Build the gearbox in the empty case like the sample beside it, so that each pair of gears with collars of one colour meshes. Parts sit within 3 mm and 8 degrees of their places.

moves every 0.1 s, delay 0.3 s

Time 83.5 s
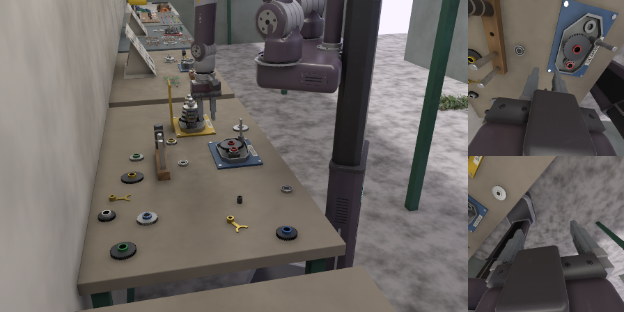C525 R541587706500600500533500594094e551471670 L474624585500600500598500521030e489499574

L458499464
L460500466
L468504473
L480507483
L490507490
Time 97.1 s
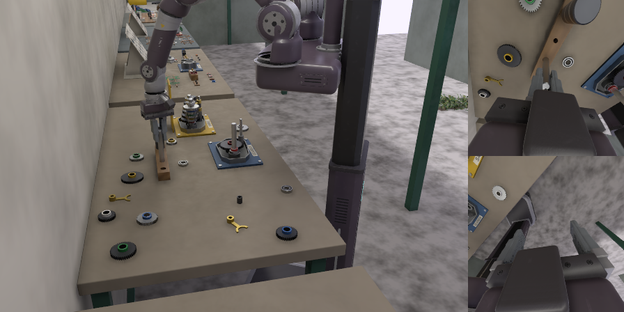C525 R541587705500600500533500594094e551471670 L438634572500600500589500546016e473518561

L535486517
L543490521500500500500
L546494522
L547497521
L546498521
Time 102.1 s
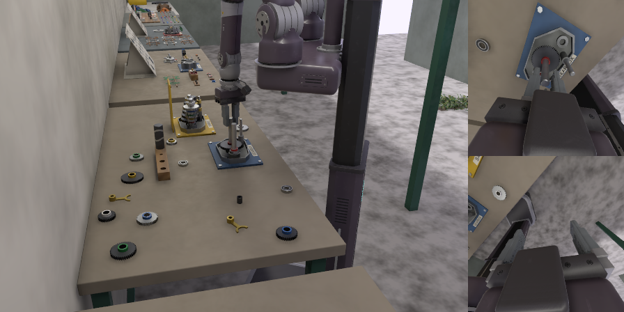C525 R541587706500600500533500594094e551471670 L496633602500600501589500546025e506509585

L479486487499498500500
L468495480500497499500
L459503476500496500513
Re500500501 L456509474500496500500e474511484
L457512474499496500500
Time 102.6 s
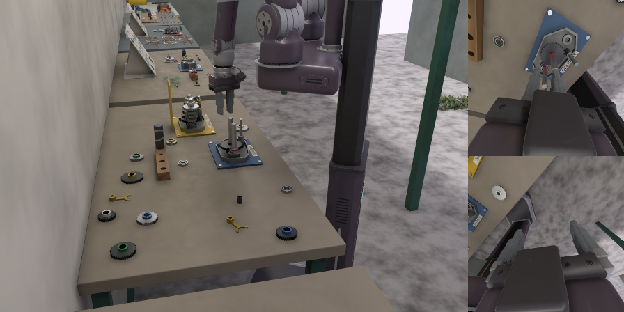C525 R541587706500600500533500594094e551471670 L490622598500600500588500547025e506499578

L457514474499496501500
L457516474500496501500
L457517475500496501500
L457518474499496501500
L457518474499496502500
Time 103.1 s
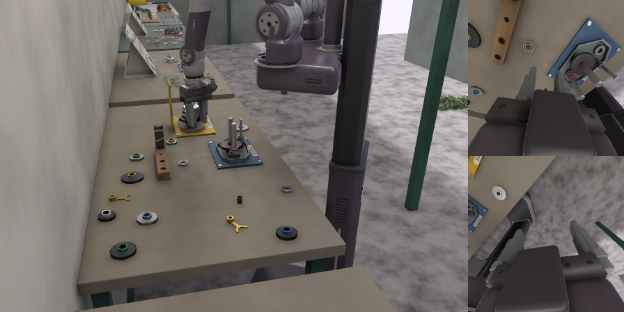C525 R541587706500600500533500594094e551471670 L466627584501600501584499554038e491505570

L458517474500496502500
L458517474500496501500
L458517474499496501500
L457518475499496501500
L458518476500496501500
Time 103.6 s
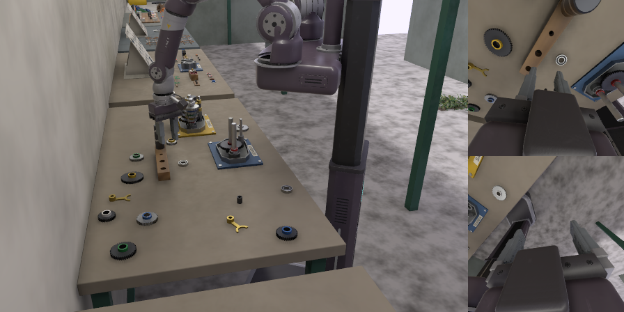C525 R541587706500600500533500594094e551471670 L443637570501600501580499560038e476517561

L460519476500496501500
L466519479499496501500
L479516486
L490512493500499502500
L497506497
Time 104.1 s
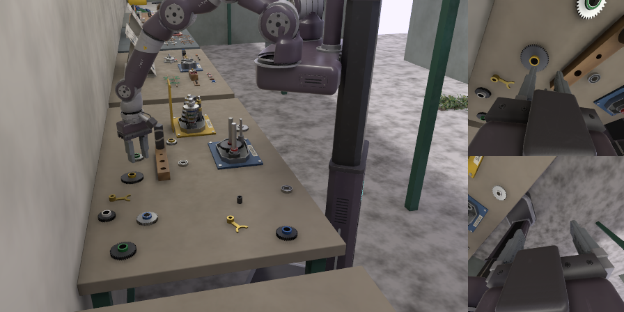C525 R541587705500600500533500594094e551471670 L420647557501600501575499566038e464534552

hold
hold
hold
Re498497506 L500503500
L501508500
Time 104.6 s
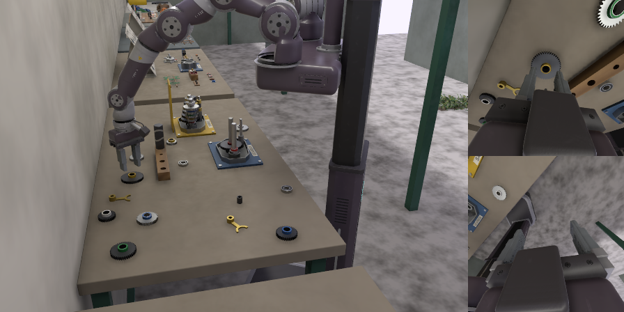C525 R541587705500600500533500594094e552471670 L416651554500600500574500567038e461541550

L501513500
L501516499
L500512499
L501508499
hold
